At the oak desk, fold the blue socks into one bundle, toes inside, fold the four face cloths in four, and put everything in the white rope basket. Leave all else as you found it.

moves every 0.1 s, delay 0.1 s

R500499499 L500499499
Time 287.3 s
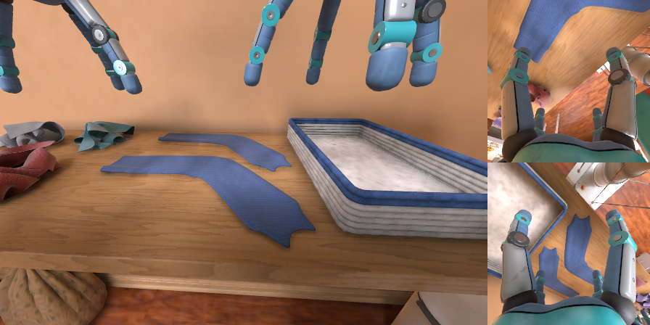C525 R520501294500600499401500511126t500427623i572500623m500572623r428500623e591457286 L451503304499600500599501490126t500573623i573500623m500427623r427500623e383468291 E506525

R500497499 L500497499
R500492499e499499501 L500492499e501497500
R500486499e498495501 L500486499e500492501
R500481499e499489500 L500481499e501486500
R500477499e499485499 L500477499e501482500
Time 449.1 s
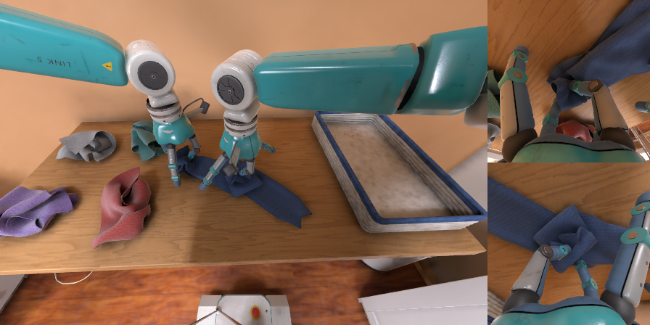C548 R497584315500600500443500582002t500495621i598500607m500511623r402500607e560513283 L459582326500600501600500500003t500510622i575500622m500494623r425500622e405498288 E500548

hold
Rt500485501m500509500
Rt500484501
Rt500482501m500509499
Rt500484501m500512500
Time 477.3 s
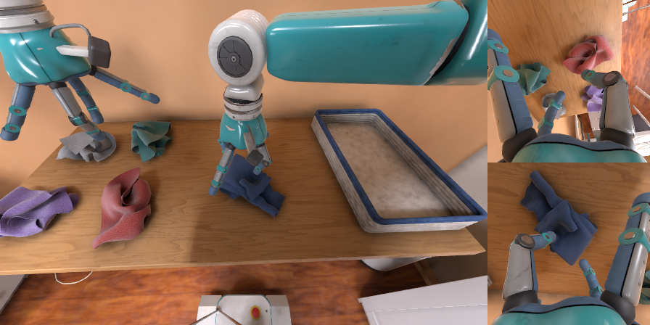C548 R497573311500600500418500557054t500466623i596500608m500534623r404500608e564509286 L434545309500600499551500414037t500533623i598500607m500483623r401500606e374470277 E500548

R501503499
R502506498
R502507497
R502509498
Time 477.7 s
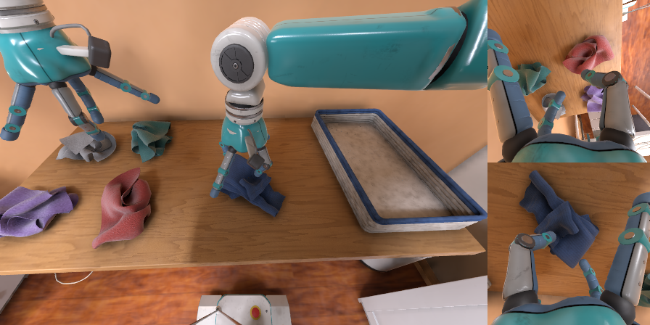C548 R497575311500600500418500557054t500466623i596500608m500534623r404500608e564510286 L434545309500600499551500414037t500533623i598500607m500483623r401500606e374470277 E500548

R502511498
R501511498
R501511499500499501500
R500511499
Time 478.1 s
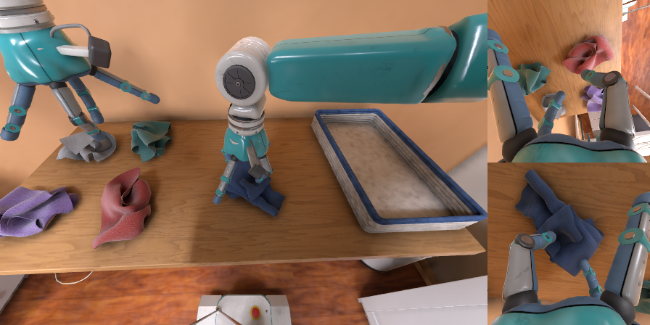C548 R498580310500600500418500557054t500466623i596500608m500534623r404500608e564512285 L434545309500600500551500414037t500533623i598500607m500483623r401500606e374470277 E500548

R500511499500500500500
R500509499
R500508499
R500507499
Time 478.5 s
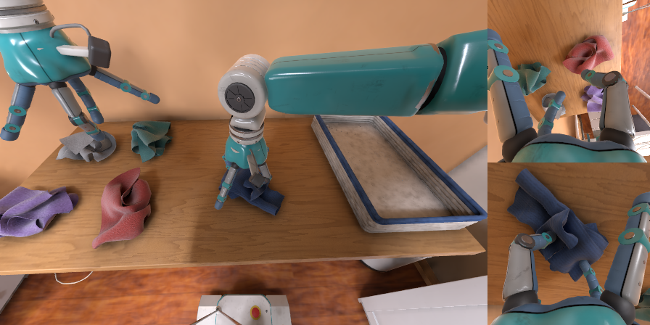C548 R498585310500600500417500556054t500466623i596500608m500533623r404500608e563514283 L434545309500600500551500414037t500533623i598500607m500483623r401500606e374470277 E500548

R500505499
R501504499m500502501
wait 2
Rm500503501
Rt500508500i502500498m500491501r498500498
Rt500514503m500491502
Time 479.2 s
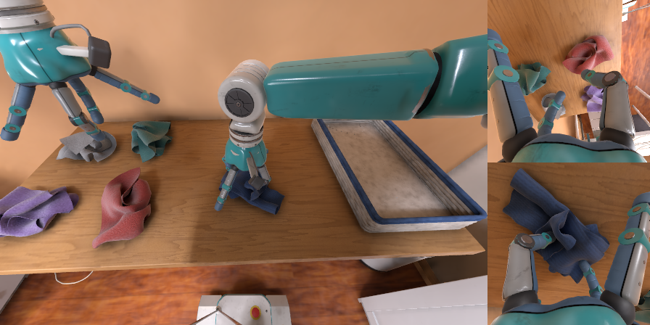C548 R498587310500600500417499556053t500466623i596500608m500533622r404500608e562515283 L434545309500600500551500414037t500533623i598500607m500483623r401500606e374470277 E500548

Rt500518501m500490502
Rt500520498m500488500
Rt500525493m500486498
Rt500522492m500485497
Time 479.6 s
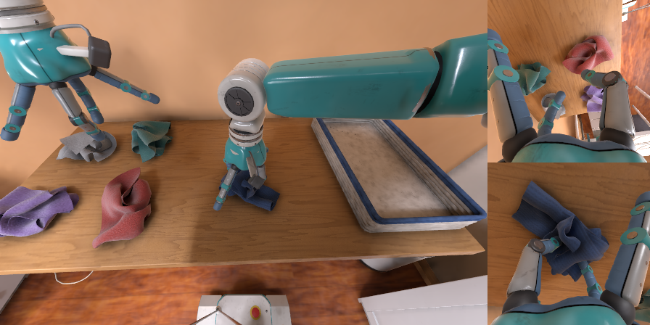C548 R497586310499600501417499556034t500481625i598500607m500528625r402500607e562515283 L434545309500600500551500414037t500533623i598500607m500483623r401500606e374470277 E500548

Rm500485497
Rt500510495m500484496
hold
Rm500483496
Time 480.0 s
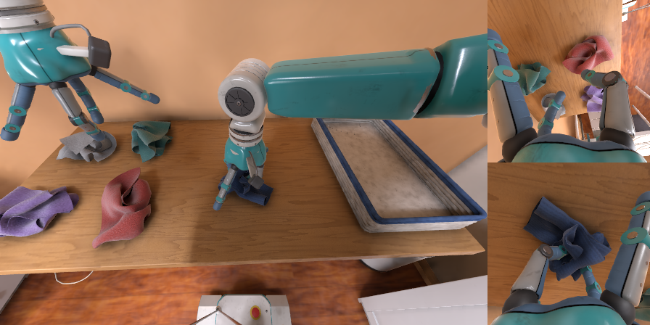C548 R497586311499600501417498556018t500494622i598500607m500525626r402500607e563515283 L434545309500600500551500414037t500533623i598500607m500483623r401500606e374470277 E500548

hold
hold
Rm500483495
Rm500482495
hold
hold
Rm500482494
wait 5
R503500498e500497503
R503494498
R503487499m500482494
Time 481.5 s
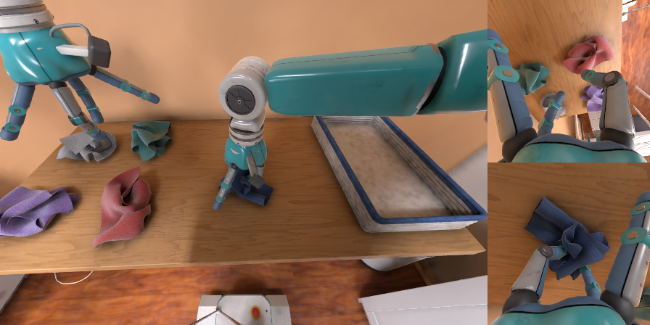C548 R500584311499600501418499557016t500494622i598500607m500523626r402500607e565513284 L436544310500600500550500414037t500533623i598500607m500483623r401500606e376469278 E500548

R502480499m500482494 L500498499
R501476498
R502474498m500482493
R504475498500498500500m500481492
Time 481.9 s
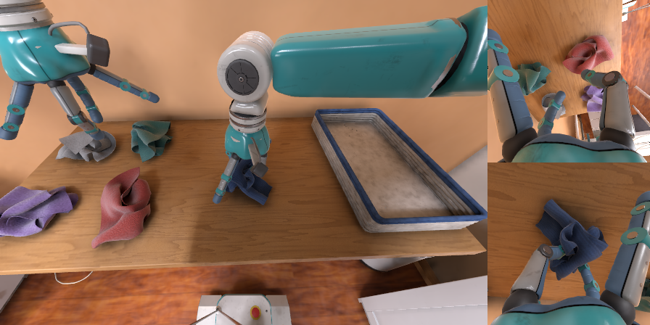C548 R500576310500600500418500557014t500494622i598500607m500521626r402500607e567510286 L436544310500600500550500414037t500533623i598500607m500483623r401500606e375469278 E500548

R506477498500496500500
R511478497500495500500
R515478496500494500500m500481492
R519478495500494500500
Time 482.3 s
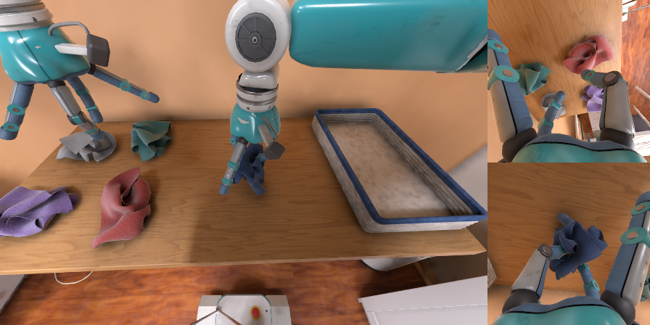C548 R504566310500600500414499552013t500493622i598500607m500520626r402500607e572506288 L436544310500600500550500414037t500533623i598500607m500483623r401500606e376469278 E500548

R522480494500494499500
R524482494500494500500
R526483494500494500500
R527486493499494500500
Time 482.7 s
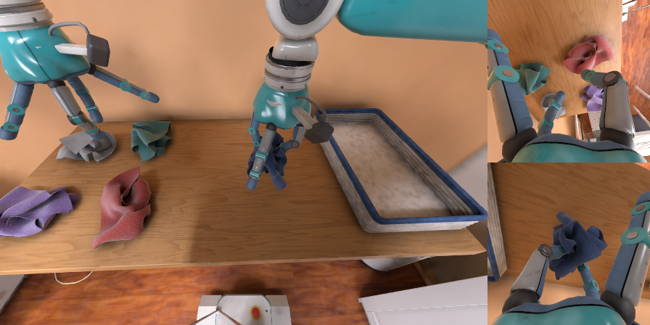C548 R514558308500600501410499543013t500493622i598500607m500519626r402500607e582502288 L436544310500600499550500414037t500533623i598500607m500483623r401500606e376469278 E500548

R527489494499494500500m500481492
R526492494500494499500
R525495495500494499500
R524497495500494500500m500481491
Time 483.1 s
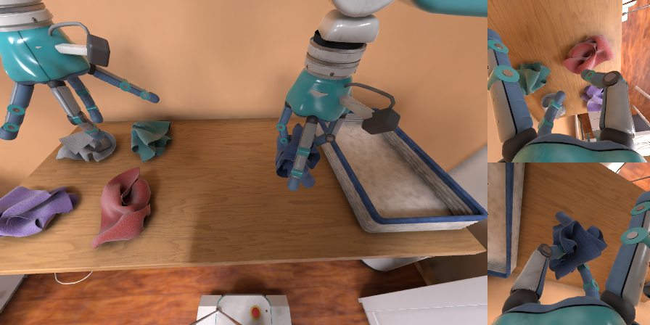C548 R525554305500600500406500535013t500493623i598500607m500519626r402500607e594499287 L436544310500600499550500414037t500533623i598500607m500483623r401500606e375469278 E500548

R524498495500495500500
R524499495500495500500
R524499495500495500500m500481491
R524499495500496500500
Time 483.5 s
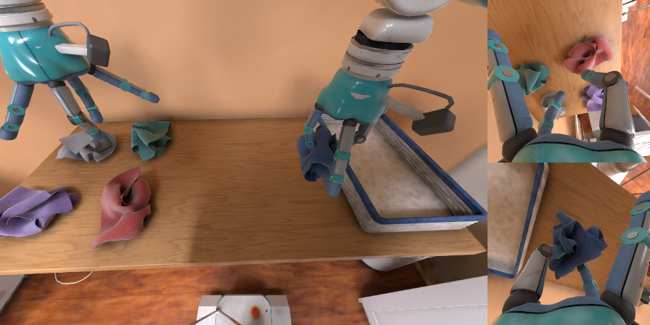C548 R537554303500600500404500526013t500493623i598500607m500519626r402500607e607496282 L436544310500600499550500414037t500533623i598500607m500483623r401500606e375469278 E500548

R525499495500496500500
R526499496500495499500
R526499496500495499500
R527499495500495500500
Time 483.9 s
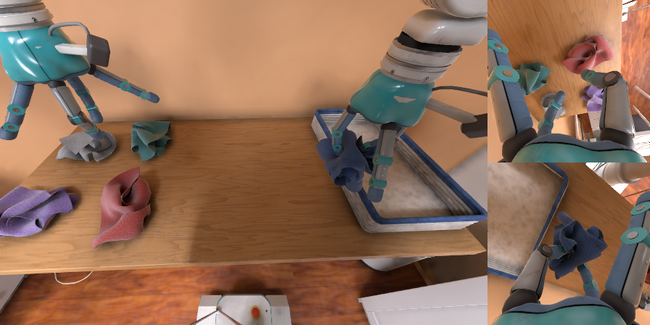C548 R547554302500600500402500521013t500493623i598500607m500519626r402500607e614494278 L436544310500600499550500414037t500533623i598500607m500483623r401500606e375469278 E500548

R527499495500495500500
R527499496500495500500e521487485
R527498496500496500500
R525498496500496500500
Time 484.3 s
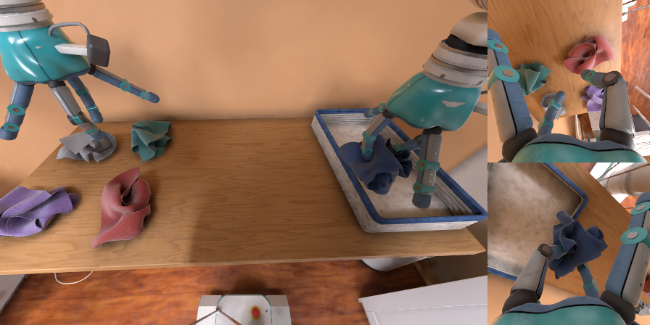C548 R559554300500600500401500514013t500493623i598500607m500519626r402500607e623490271 L436544310500600500550500414037t500533623i598500607m500483623r401500606e375469278 E500548

R522499496500496500500
R517499497500497500500
R512499498500498500500m500481491
R506499499
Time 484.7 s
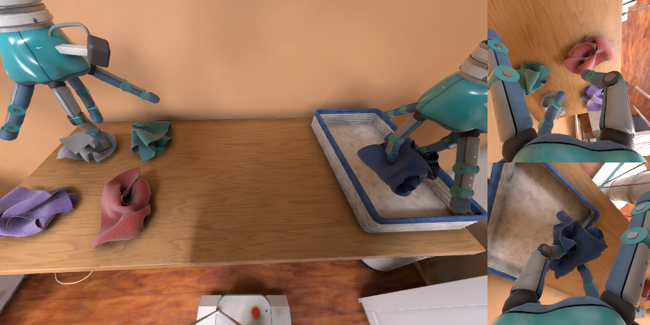C548 R568554299500600500400500509012t500493623i598500607m500519626r402500607e630486265 L436544310500600500550500414037t500533623i598500607m500483623r401500606e375469278 E500548

R502498499
hold
hold
hold
hold
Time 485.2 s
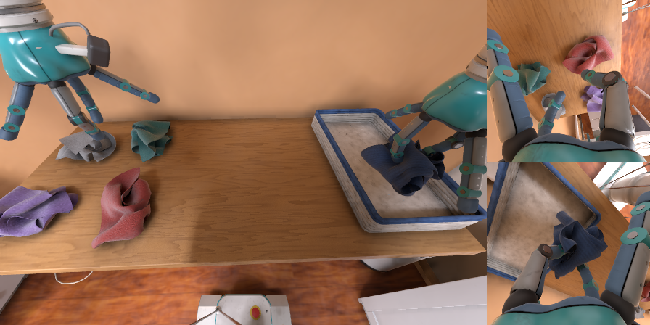C548 R569554299500600500400500508012t500493623i598500607m500518626r402500607e631485264 L436544310500600500550500414037t500533623i598500607m500483623r401500606e375469278 E500548

hold
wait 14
R502501500500499500500
R504503500500498500500
R505506500500498500500
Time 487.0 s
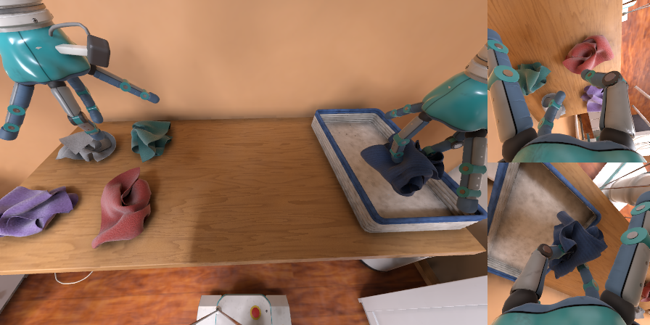C548 R569554299500600500400500507012t500493623i598500607m500518626r402500607e631485263 L436544310500600500550500414037t500533623i598500607m500483623r401500606e375469278 E500548

R506507500500497500500
R507509500500496500500
R507511500501496500500
R506512500501496500500
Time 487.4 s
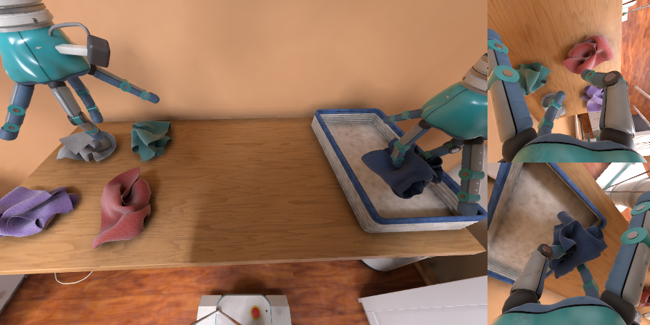C548 R572558299500600500400500503012t500493623i598500607m500518626r402500607e631486262 L436544310500600500550500414037t500533623i598500607m500483623r401500606e375469278 E500548

R505512499500497500500
R503512499500497500500
R502513499
R501514499500499500500
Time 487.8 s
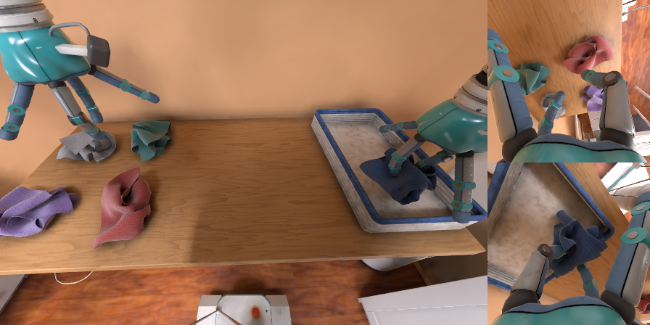C548 R574564299500600500400500498012t500493623i598500607m500518626r402500607e632488261 L436544310500600500550500414037t500533623i598500607m500483623r401500606e375469278 E500548

R502513499500499500500
R503512500500498500500
R503511500
R505510499
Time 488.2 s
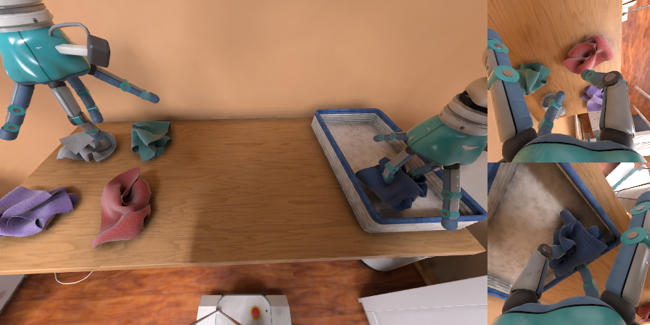C548 R575570299500600500400500496012t500493623i598500607m500518626r402500607e631491260 L436544310500600500550500414037t500533623i598500607m500483623r401500606e375469278 E500548

R508509499
R511508499
R512508499
R513508499
